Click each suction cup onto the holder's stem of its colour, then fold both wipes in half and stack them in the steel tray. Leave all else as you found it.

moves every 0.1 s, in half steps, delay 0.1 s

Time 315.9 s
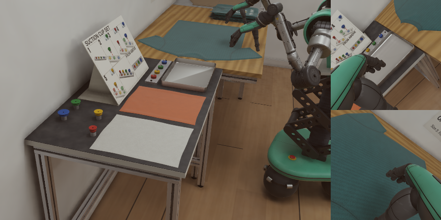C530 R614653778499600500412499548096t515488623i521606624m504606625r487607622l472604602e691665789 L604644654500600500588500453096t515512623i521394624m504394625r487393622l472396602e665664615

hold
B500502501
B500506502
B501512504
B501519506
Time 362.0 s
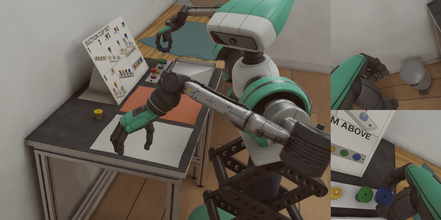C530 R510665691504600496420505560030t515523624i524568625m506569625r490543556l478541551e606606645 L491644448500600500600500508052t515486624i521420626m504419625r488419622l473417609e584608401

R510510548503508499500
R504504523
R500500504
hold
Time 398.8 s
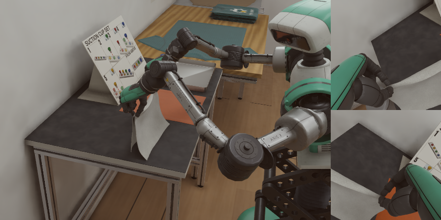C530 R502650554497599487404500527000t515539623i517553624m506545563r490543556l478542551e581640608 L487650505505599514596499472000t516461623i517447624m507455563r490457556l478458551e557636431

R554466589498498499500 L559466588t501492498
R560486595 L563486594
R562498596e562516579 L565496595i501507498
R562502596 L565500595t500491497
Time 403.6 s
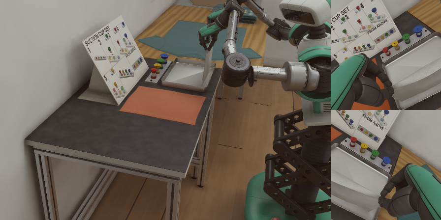C530 R570642686497599486403501525000t515539623i517553624m506545563r490543556l478542551e658642718 L556641636504599513596499474000t516462624i518448624m507455563r490457556l478458551e572628545

hold
hold
hold
hold
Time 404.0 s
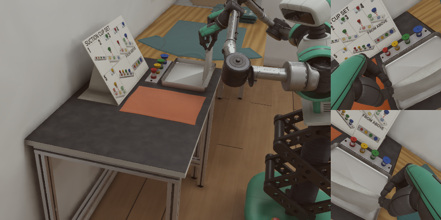C530 R570642686497599486403501525000t515539623i517553624m506545563r490543556l478542551e658642718 L556641636504599513596499474000t516462624i518448624m507455563r490457556l478458551e572628545

hold
hold
hold
hold
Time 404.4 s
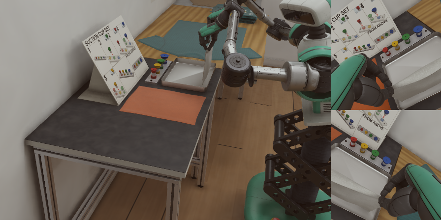C530 R570642686497599486403501525000t515539623i517553624m506545563r490543556l478542551e658642718 L556641636504599513596499474000t516462624i518448624m507455563r490457556l478458551e572628545

hold
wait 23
R499514502 L497516501
R497532503 L495534502
R494552504500502500500 L490552503
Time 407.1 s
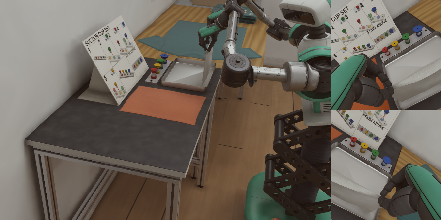C530 R569643686497599486403501525000t515539623i517553624m506545563r490543556l478542551e658642718 L556643636504599513596499474000t516462624i518448624m507455563r490457556l478458551e572629545

R490562505 L485560505501500503500
R483566504 L481566506
R474564507 L476564508
R464558510 L466558511
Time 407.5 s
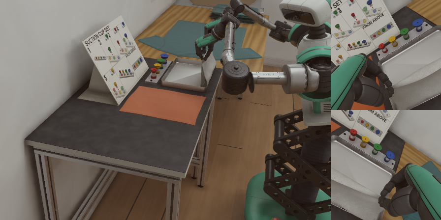C530 R567655687497599486403501526000t515539623i517553624m506545563r490543556l478542551e662645718 L553656637503599513596500474000t516462624i518448624m507455563r490457556l478458551e572635543

R457554512501500503500 L455552511
R451550511 L450550513e503514503
R450548513 L450548513e502512507
R448546513 L449546515e503512510
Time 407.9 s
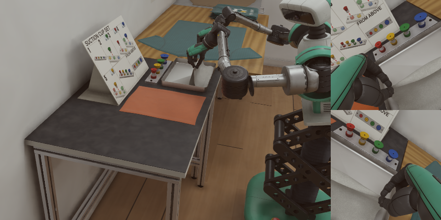C530 R558666689497599487403500526000t515539623i517553624m506545563r490543556l478542551e659650716 L544666640504599513596500474000t516462624i518448624m507455563r490457556l478458551e573639544

R448546513 L448546515
R448546513 L448544515502500501500
R450546513 L450546513
R450544513 L450544513
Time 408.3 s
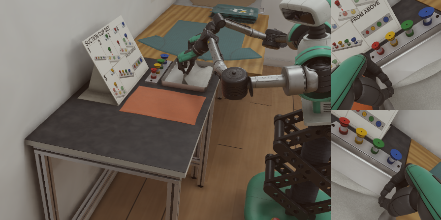C530 R547676692497599486403500526000t515539623i517553624m506545563r490543556l478542551e652654713 L533676643504599513596500473000t516462624i518448624m507455563r490457556l478458551e574642547

R453542512 L453540512
R460534511 L462534511
R471524508 L471526508
R485512505 L485514505
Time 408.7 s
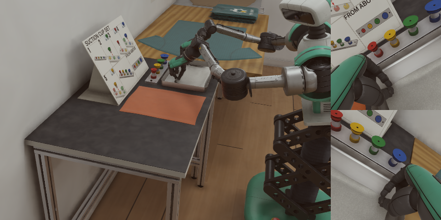C530 R538684695496599486403500526000t515539623i517553624m506545563r490543556l478542551e646657709 L524684645504599513596500473000t516462624i518448624m507455563r490457556l478458551e575645551

hold
L500498500
hold
hold
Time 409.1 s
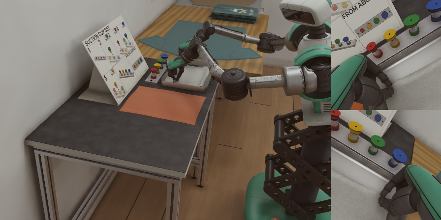C530 R537685695496599487403500526000t515539623i517553624m506545563r490543556l478542551e644658708 L523685646504599514596500474000t516462624i518448624m507455563r490457556l478458551e575646552

hold
R500498500 L500498500t500490497
R498494499t500500499i500501500m500500502r500499502l500499501 L500492500t500498499i499499499m500500502r500500502l500501501
R498478499t500484501i499517502m500499506r500498506l501499503 L500476500t499514501i498483502m500501507r501503504l500501503
R501456498t499474501i498527501m500497508r500498505l501497506 L500456500t499525501i497472501m500501509r500502508l501503506
R502426494t500476501i499524501m500499508r500499507l501498507 L502428494t500524501i499475501m500500504r500501507l501502507e493464497
